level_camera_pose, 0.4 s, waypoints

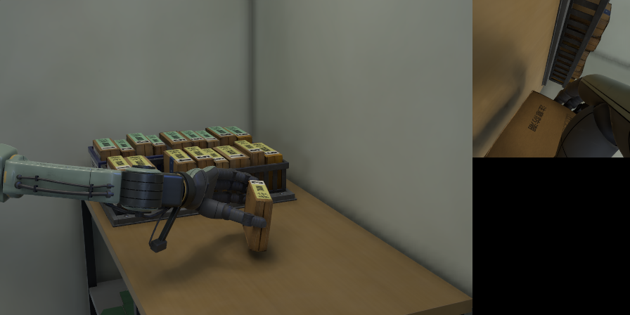R 29 440 1177, 94 32 12, -13 1 99, 115, tips 20 -19 144, 28 131 144, 5 130 148, -16 129 144. Base. Camera 521, 0 27 96, 100 1 0
R507610544594532512487501599115t500500500i500500500m500500500r500500500 B500500500

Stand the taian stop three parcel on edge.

R507611544594532511488501599115t497508501i500497501m500493501r500493502
